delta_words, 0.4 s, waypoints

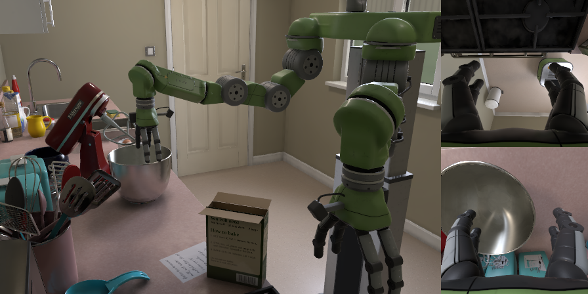R -243 422 1222, -1 100 1, 38 1 -92, 126, tips 18 -74 147, 18 74 147, -18 74 147, -18 -74 147. L 212 388 531, 1 100 -2, -37 2 93, 118, tips 18 67 147, 18 -67 147, -18 -67 147, -18 67 147. Camera 619, 0 32 95, 100 0 0

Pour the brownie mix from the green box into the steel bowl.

R right 12 up 19 away 60 tipaway 3 cw 13 tipleft 2 L left 1 down 7 near 4 tipnear 10 cw 22 tipright 10 close 21t500488500i500511500m500511500r500489500
